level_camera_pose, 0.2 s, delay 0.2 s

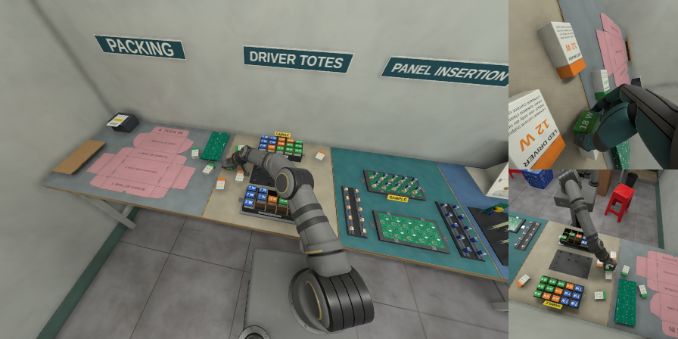R -129 727 593, 1 91 42, -100 0 1, 22, tips 13 15 105, 13 63 105, 5 37 61. Base. Camera 752, 0 78 62, 100 0 0
R468682398501591542400500501022t500500500i500500500m500500500 B500500500

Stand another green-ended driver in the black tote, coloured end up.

R468659398503591542400500507007t500503499i500497499
